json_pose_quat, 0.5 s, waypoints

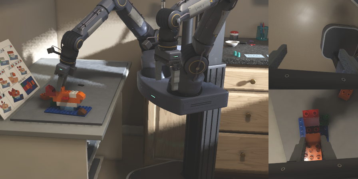R 597 -29 122, 25 -18 -95, -60 -80 0, 30. L 300 391 241, 0 0 -100, 0 -100 0, 110. Base. Camera 879 1396 632, -39 -86 -34, -91 41 1
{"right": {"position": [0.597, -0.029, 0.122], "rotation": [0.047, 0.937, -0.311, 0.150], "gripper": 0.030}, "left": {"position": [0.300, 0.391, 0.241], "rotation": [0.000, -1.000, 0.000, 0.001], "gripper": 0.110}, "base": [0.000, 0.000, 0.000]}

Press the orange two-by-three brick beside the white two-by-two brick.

{"right": {"rotation": [0.049, 0.940, -0.307, 0.139], "gripper": 0.040}, "left": {"position": [0.301, 0.391, 0.241], "rotation": [0.001, -1.000, 0.000, 0.001]}}
